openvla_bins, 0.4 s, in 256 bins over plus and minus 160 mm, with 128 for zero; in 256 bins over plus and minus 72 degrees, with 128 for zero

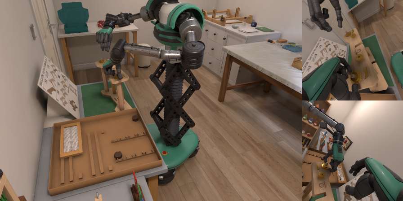R -256 -294 1201, -6 99 11, -18 9 -98, 34, tips 15 22 124, 24 71 125, 7 71 126, -10 41 66, -22 39 60. L -190 -123 1144, 6 84 53, 67 36 -65, 23, tips 17 -21 106, 17 -74 108, 6 -43 74, -10 -41 65, -21 -40 58. Base. Camera 750, 0 -84 -54

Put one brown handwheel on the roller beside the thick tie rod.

128 128 128 128 128 128 91 128 128 128 128 128 128 128 128 128 128 128 128 128 128 128 128 114 119 128 128 128 61 128 128 128 128 128 128 128 128 128 128 129 129 128 129 128 128 128 128
